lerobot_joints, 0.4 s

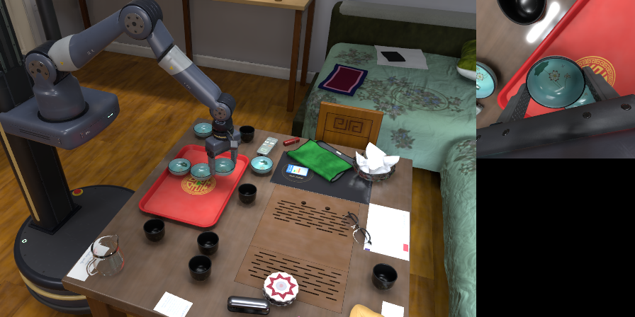R joints -10 68 65 -1 48 37, 603 96 88, -1 -1 -100, -45 -89 1, 80. Torso joints 460. Base. Camera 1055 -883 930, -30 74 -60, 92 38 1
{"j1.pos": -10.2, "j2.pos": 68.2, "j3.pos": 64.7, "j4.pos": -0.5, "j5.pos": 47.5, "j6.pos": 37.4, "grip.pos": 73, "t1.pos": 459.7, "forward.pos": 0.0, "left.pos": 0.0, "turn_left.pos": 0.0}

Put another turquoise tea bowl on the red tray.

{"j1.pos": -11.5, "j2.pos": 70.8, "j3.pos": 63.1, "j4.pos": -0.2, "j5.pos": 46.4, "j6.pos": 38.6, "grip.pos": 69, "t1.pos": 459.8, "forward.pos": 0.0, "left.pos": -0.2, "turn_left.pos": 0.0}
